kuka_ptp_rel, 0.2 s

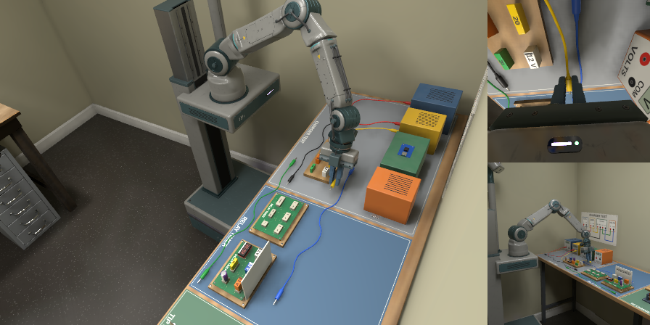R joints -12 55 -31 92 19 35 63, 619 -145 50, 3 -25 -97, 100 8 1, 10. Torso joints 536. Camera 977 -909 948, -52 52 -68, 78 61 -13

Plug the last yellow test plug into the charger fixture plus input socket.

PTP_REL {A1 -3.79, A2 -3.16, A3 -2.39, A4 -2.21, A5 -1.55, A6 6.23, A7 3.02}
GRIP(0.2)
